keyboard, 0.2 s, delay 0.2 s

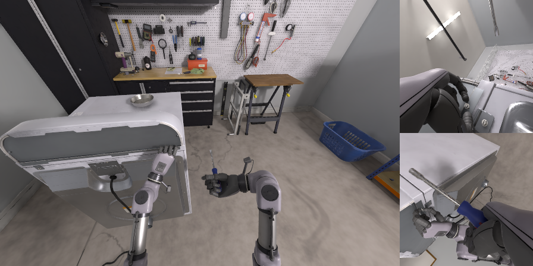R 9 459 284, -94 -33 5, -32 94 16, 0, tips 19 63 106, 21 39 65, 5 38 65, -11 33 58, -27 36 53. L -145 479 455, -3 8 100, -57 82 -8, 9, tips 16 -29 108, 22 -63 109, 5 -43 74, -11 -40 66, -27 -38 60. Base. Head 0 40. Camera 1385, 0 64 77, 100 0 0

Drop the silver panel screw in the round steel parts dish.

L> x3 thumb 0 -3 1 index 0 3 0
